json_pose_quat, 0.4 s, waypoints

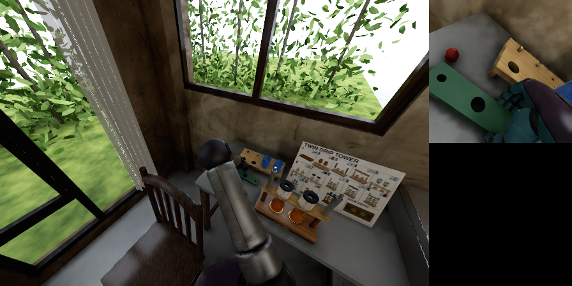R 639 -107 779, 0 1 -100, 74 -67 -1, 46, tips 16 17 124, 21 78 125, 4 78 125, -12 77 122, -27 75 109. Base. Camera 29 142 1528, 78 -11 -62, -14 -99 0
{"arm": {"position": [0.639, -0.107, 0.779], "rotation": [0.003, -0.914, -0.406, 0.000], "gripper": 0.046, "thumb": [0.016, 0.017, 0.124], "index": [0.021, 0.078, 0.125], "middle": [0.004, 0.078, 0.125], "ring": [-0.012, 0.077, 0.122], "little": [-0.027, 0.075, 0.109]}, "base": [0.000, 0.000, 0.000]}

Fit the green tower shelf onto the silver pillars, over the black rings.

{"arm": {"position": [0.628, -0.116, 0.869], "rotation": [0.000, -0.916, -0.402, 0.001], "gripper": 0.031, "thumb": [0.018, 0.052, 0.113], "index": [0.020, 0.057, 0.121], "middle": [0.005, 0.066, 0.122], "ring": [-0.012, 0.072, 0.121], "little": [-0.027, 0.073, 0.109]}, "base": [0.001, -0.001, 0.000]}
